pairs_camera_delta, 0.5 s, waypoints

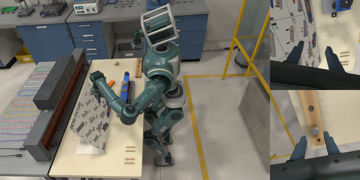R 31 -328 1820, 10 74 67, -99 3 11, 42. L -200 81 1249, 8 74 67, 90 23 -37, 54. Base. Camera 1099, -9 -74 -67

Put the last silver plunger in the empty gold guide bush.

R: position x=+4 y=+35 z=+31 rotation rx=-0.1 ry=-0.3 rz=+0.3 | L: position x=+0 y=+1 z=+0 | base forward=+0 left=+0 turn_left=+0.0
